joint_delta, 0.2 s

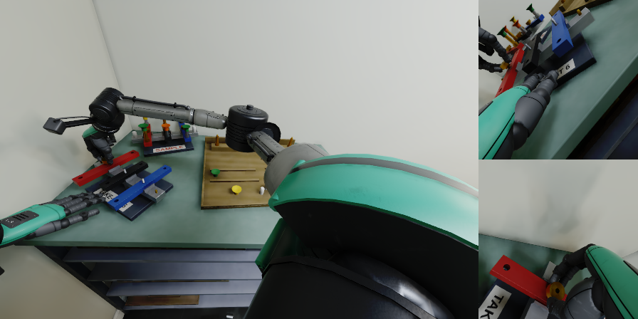R joints 94 40 -84 77 67 -61 33, 672 -188 960, 0 0 -100, 99 14 0, 18, tips 14 31 123, 23 63 124, 6 65 125, -10 43 56, -22 42 51. L joints 79 33 -84 88 87 -39 -22, 550 -30 866, 12 -14 -98, -33 93 -17, 29, tips 56 -104 74, 27 -143 97, 5 -153 102, -18 -145 97, -40 -121 88. Torso joints 236. Base. Head -55 31. Camera 110 -74 1304, 41 -70 -58, -81 -57 11

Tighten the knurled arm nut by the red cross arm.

R500498500498502500497485t503524491i499490497m499487495r500500500l500500500 L498498500497500502499500t500500500m500500500r500500500l499498497 B500500500
